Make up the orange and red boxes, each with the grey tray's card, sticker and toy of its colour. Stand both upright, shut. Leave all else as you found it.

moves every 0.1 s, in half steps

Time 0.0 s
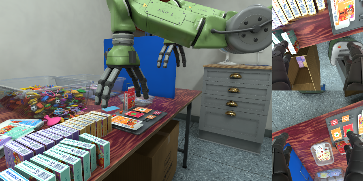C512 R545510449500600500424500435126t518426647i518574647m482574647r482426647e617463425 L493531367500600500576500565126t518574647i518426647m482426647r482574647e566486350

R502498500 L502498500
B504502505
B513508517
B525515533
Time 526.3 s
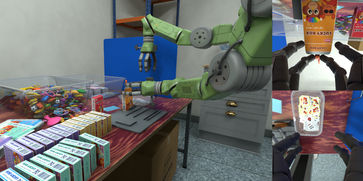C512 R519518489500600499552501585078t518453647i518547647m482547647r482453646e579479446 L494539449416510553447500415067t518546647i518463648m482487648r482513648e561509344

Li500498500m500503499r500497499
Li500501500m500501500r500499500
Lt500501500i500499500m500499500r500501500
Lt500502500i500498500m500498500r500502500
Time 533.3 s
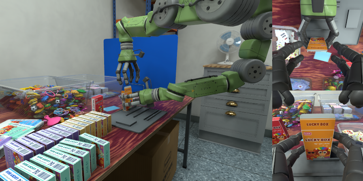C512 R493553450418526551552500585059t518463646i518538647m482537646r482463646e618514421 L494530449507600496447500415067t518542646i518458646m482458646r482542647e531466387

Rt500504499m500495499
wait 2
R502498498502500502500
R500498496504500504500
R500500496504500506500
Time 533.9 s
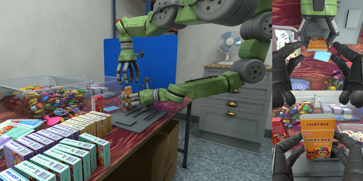C512 R492553450417523551552499585059t518463646i518538646m482538646r482463646e618514421 L494530449507600496447500415067t518542646i518458646m482458646r482542647e531466387

R500500496504500506500
R502500498506500506500
R502500498506500506500
R502500496504500506500
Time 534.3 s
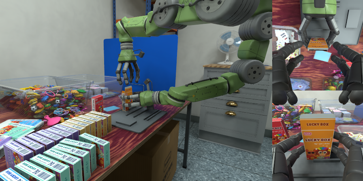C512 R493553449416518552552499585059t518463646i518538646m482538646r482463646e617514421 L494530449507600496447500415067t518542646i518458646m482458646r482542647e531466387

R500500496504500506500
hold
R500500498502498502500
hold
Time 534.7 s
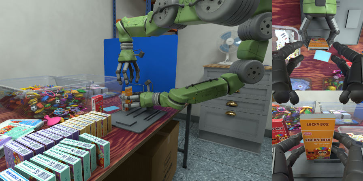C512 R492554449416515551552499585059t518463646i518538646m482538646r482463646e617515421 L494530449507600496447500415067t518542646i518458646m482458646r482542647e531466387

hold
hold
hold
L494504484502500504500
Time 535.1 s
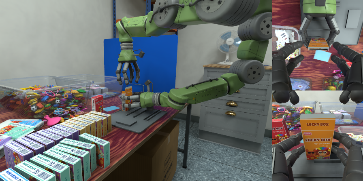C512 R492554449416515551552499586059t518463646i518538646m482538646r482463646e617515420 L493530449506600496447500415067t518542646i518458646m482458646r482542647e531466387

L487510470504498506500
L481522458504498506500
L477528455504500506500
L485528464502500504500
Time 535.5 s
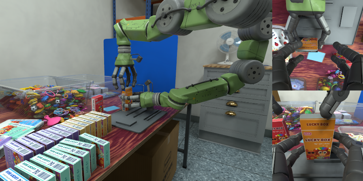C512 R492554449416515551552499586059t518463646i518538646m482537646r482463646e617515421 L489535441502600499448500415067t518542646i518458646m482458646r482542647e532472379

L495520478
L506510486
L512504490
L516498490
